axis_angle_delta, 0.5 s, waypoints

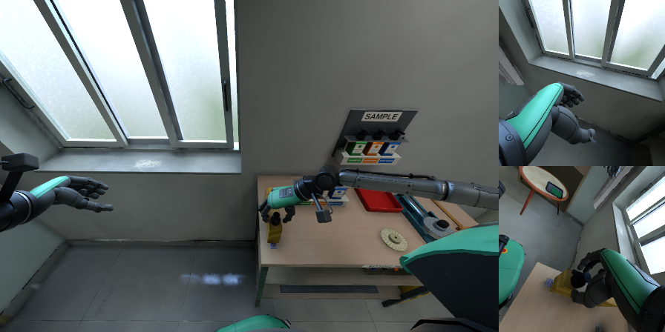R 364 -199 114, 0 1 -100, 43 90 1, 44, tips 15 18 124, 24 76 125, 6 76 125, -10 40 65, -21 39 59. L 467 254 254, 25 -51 -82, -91 -42 -1, 64, tips 15 -7 124, 21 -86 125, 4 -86 126, -12 -87 121, -28 -89 109. Base. Camera 102 -24 599, 72 -22 -65, -28 -96 1

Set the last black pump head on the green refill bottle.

right position: 0.0 0.0 0.0; gripper: 2.8; thumb: 0.0 0.7 0.0; index: 0.0 -0.5 0.0; middle: 0.0 -0.5 0.0; ring: 0.0 0.0 -0.1; little: -0.1 0.0 -0.1
left position: 0.0 0.0 0.0; rotation: -0.26 0.24 -0.94 0.4; gripper: 6.4; thumb: 0.0 0.0 0.0; index: 0.0 0.0 0.0; middle: 0.0 0.0 0.0; ring: 0.0 0.1 0.0; little: 0.0 0.0 0.0
base: 0.0 0.0 0.0
